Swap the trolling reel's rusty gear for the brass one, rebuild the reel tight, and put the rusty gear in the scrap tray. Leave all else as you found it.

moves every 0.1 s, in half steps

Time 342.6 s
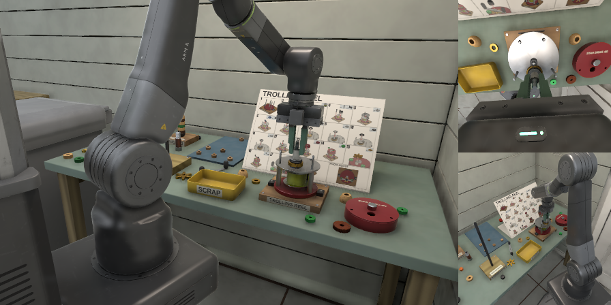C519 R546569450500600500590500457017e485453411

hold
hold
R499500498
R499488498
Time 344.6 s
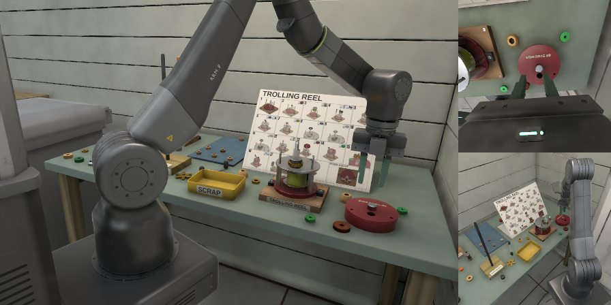C519 R589581426500600500590500457035e516468410

R512534492
R503516498
R499506498
hold
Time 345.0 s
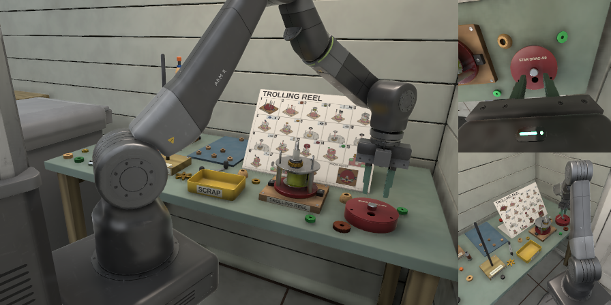C519 R591586425500600500590500457035e520470410

hold
hold
hold
R498510501
R498524501
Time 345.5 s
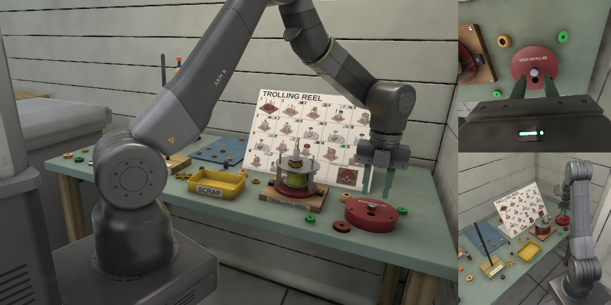C519 R591587425500600500590500457035e520471410

R498538501500498500500
R498544501
R498538501
R500524500
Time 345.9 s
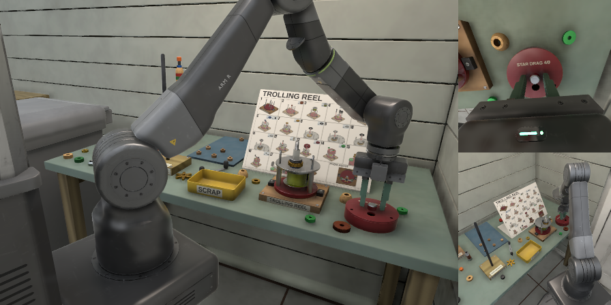C519 R591595425500600500591500458035e523474412

R499512498
hold
hold
R500502500500500500465
hold
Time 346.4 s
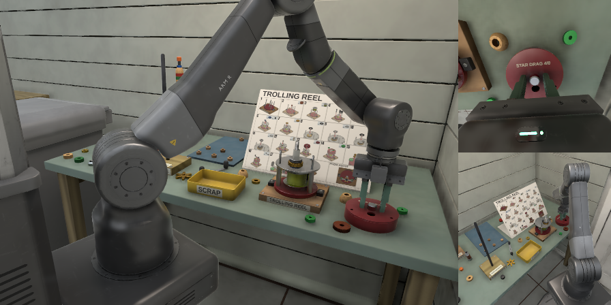C519 R591596425500600500591500458035e524475412

hold
R497502499
hold
hold
hold
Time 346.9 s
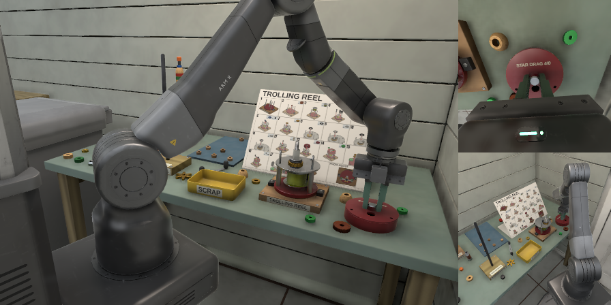C519 R591596425500600500591500458020e524475412

R500492500
R500478500
R500454500
R497432499
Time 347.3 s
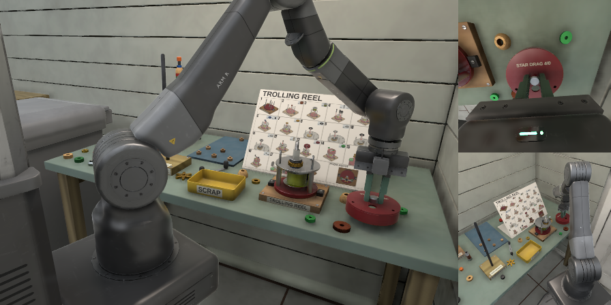C519 R591589425500600500591500458020e522472411

R492414503
R487406509
R478404515
R470406520
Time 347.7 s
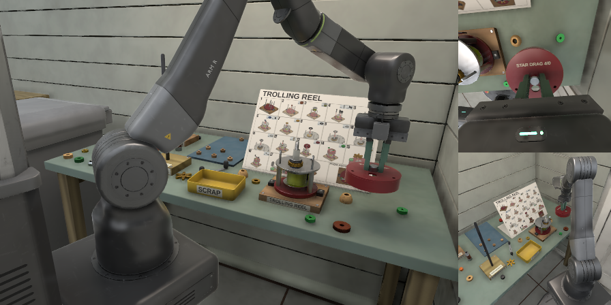C519 R587568427500600500591499458020e511464408

R458414531
R446426541
R434444549
R428458554
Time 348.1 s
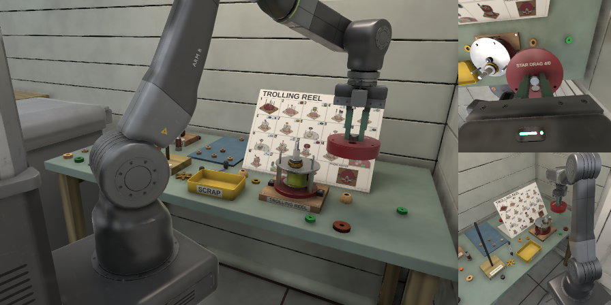C519 R577554435501600500591499458020e498457407

R421472558
R420482561
R419490559
R423492557
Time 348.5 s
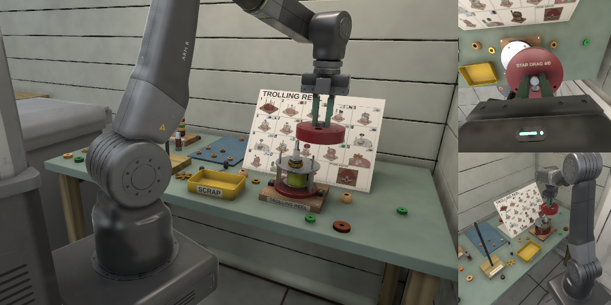C519 R558549450501600499591499458020e486453407

R436500548
R453510534
R476524518
R490538507
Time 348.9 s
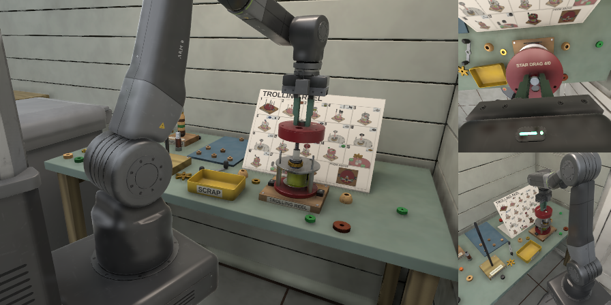C519 R549551456500600500591499458020e482452409

R498552501
R499560498
R501554497
R499542498
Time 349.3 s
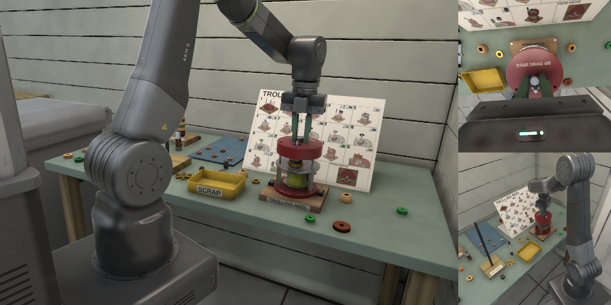C519 R549564456500600500591500458020e485454413

R500530500
R500520500
hold
hold
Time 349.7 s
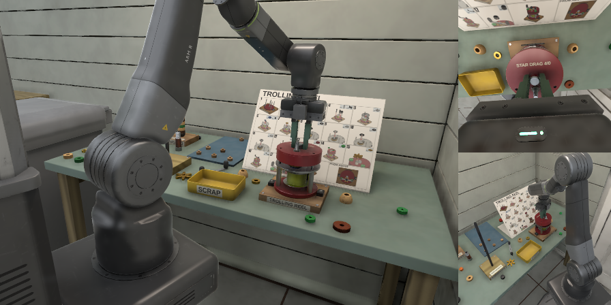C519 R549567456500600500591500458020e487455414

hold
R499506498
R499510498
R500510500
R500510500
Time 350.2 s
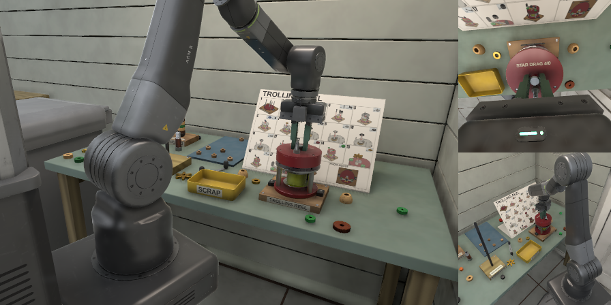C519 R549568456500600500591500458020e488455415

hold
hold
hold
R500504500
R500508500
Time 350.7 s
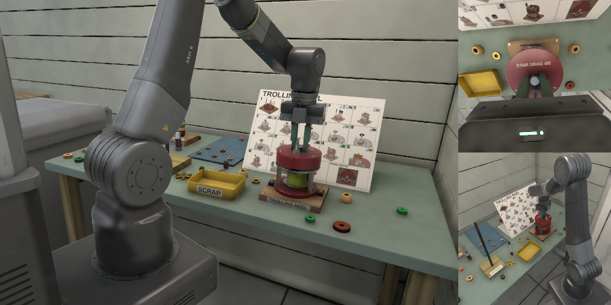C519 R549569456500600500591500458020e488455415

R499510498
R499508498
hold
R498504501
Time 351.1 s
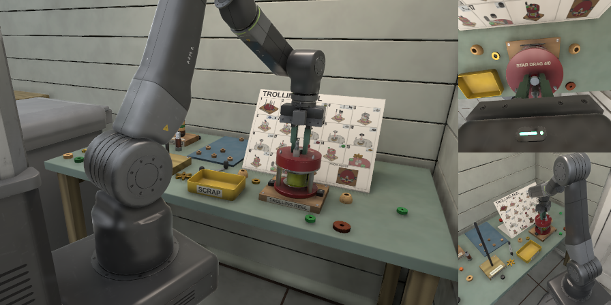C519 R549571456500600500591500458020e488456416

hold
hold
R500504500500500500515
hold
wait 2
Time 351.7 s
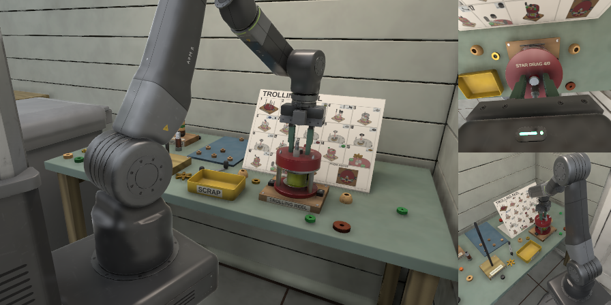C519 R549571456500600500591500458035e489456416

R497504499
hold
R497502499
R497492499
R499478498
R500458500
